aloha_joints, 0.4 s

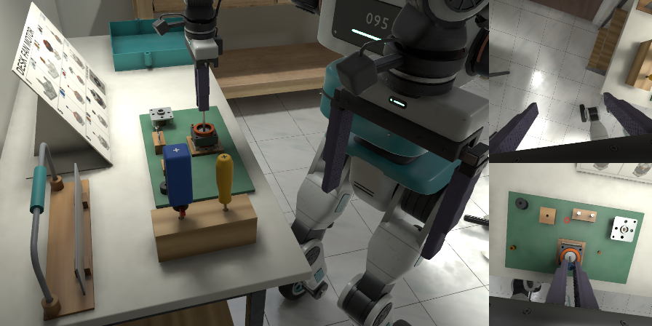R joints 116 72 -111 130 -82 88 -99, 339 -294 133, 0 0 -100, -43 -91 0, 12. L joints 130 39 -116 78 -61 97 -146, 504 270 302, 0 0 -100, 0 -100 0, 128. Torso joints 331. Base. Camera 875 441 652, -54 -59 -61, -75 66 3
[2.270, 0.676, -2.026, 1.361, -1.059, 1.700, -2.547, 1.00, 2.025, 1.255, -1.938, 2.261, -1.423, 1.541, -1.725, 0.09, 0.331, 0.000, 0.000, 0.000]

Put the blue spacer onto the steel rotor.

[2.270, 0.676, -2.026, 1.361, -1.059, 1.700, -2.547, 1.00, 1.923, 1.255, -1.983, 2.269, -1.538, 1.449, -1.706, 0.06, 0.331, 0.000, 0.000, 0.000]
